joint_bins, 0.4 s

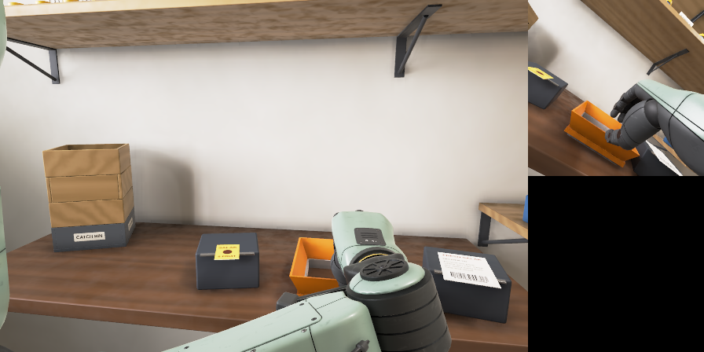R joints 16 -11 115 77 -71 -72, 508 126 92, 43 57 -70, 43 56 71, 28, tips 20 33 149, 27 79 150, 5 79 150, -16 80 145. Torso joints 611. Base. Camera 144 -263 332, 48 86 -18, 87 -48 0

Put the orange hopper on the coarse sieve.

127 129 126 128 129 127 62 128 128 128 128 128 128 128 128 128 128 128 128 128 128 128 128
